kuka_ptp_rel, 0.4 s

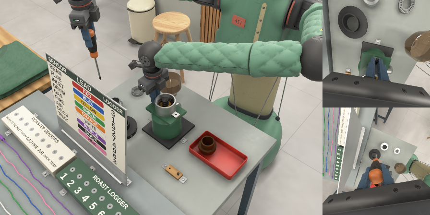R joints 118 49 -92 94 109 -107 -67, 768 -305 403, 0 1 -100, -91 -41 -1, 29. L joints 111 15 -105 103 -73 76 -17, 674 -138 140, 0 0 -100, -98 17 0, 9. Torso joints 513. Camera 1343 394 989, -55 -42 -72, -56 83 -5

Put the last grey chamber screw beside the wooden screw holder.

R: GRIP(23.4)
L: PTP_REL {A1 0.04, A2 0.12, A3 0.02, A4 0.14, A5 -0.03, A6 -0.03, A7 0.04}
L: GRIP(5.6)
